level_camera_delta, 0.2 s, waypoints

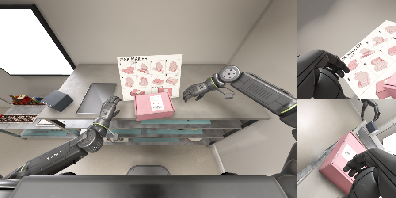R 238 434 337, -2 99 14, -100 -1 -8, 50, tips 13 8 104, 18 70 105, 3 70 105, -11 71 103, -23 73 92. L -156 430 294, 17 64 75, -17 77 -62, 50, tips 13 -8 104, 17 -71 105, 4 -71 105, -10 -71 102, -23 -72 92. Base. Head 0 52. Camera 1453, 0 79 62, 100 0 0

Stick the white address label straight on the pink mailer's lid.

R522496500500500500499t500501500i500500500m500500500r500500500l500500500 L500500500500500500501t500500500i500500500m500499500r500500500l500500500 B500500500
